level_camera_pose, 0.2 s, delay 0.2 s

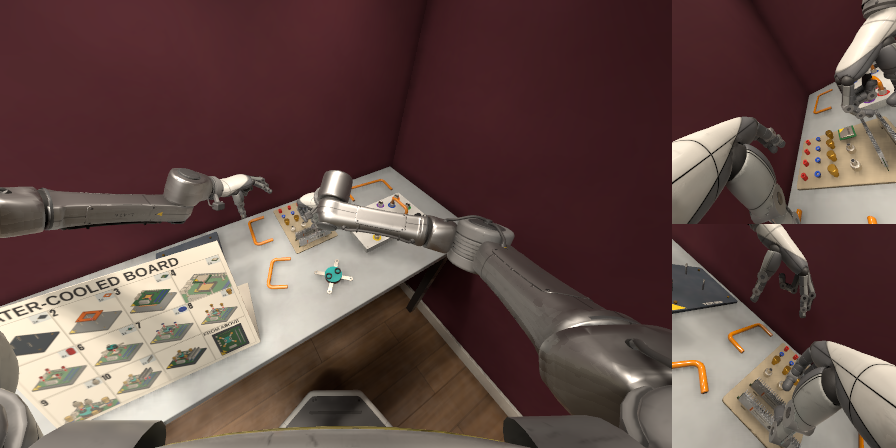R -86 556 511, -1 100 -2, -66 0 75, 11, tips 16 31 122, 18 71 124, 7 47 80, -11 43 72. L -274 518 577, 18 96 22, -52 28 -81, 104, tips 9 10 133, 25 -112 135, 7 -113 135, -11 -43 71. Base. Camera 1456, 0 73 68, 100 0 0
R478639378499600498434500575011t500500500i500500500m500500500r500500500 L431629394518596522448528419104t500500500i500500500m500500500r500500500 B500500500

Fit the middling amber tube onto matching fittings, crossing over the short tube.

R466640367499600498415500553011i499500500 Lr500499500
